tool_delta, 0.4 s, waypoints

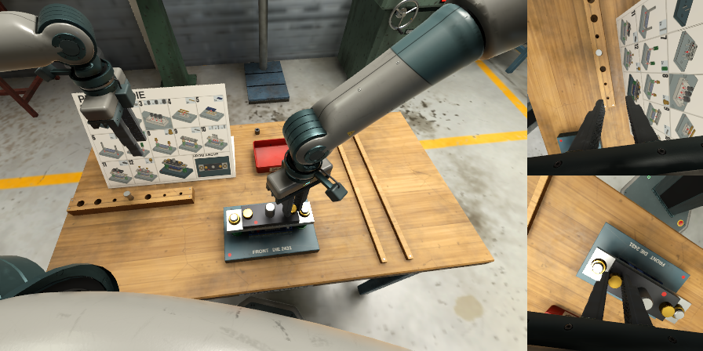R 72 547 267, 0 100 0, -87 0 -49, 22. L -311 452 397, 0 100 0, -11 0 99, 38. Base. Head 12 56. Camera 689, 0 83 56, 100 0 0

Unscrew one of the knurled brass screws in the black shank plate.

R499500500500500378478 L500501501 B500500500
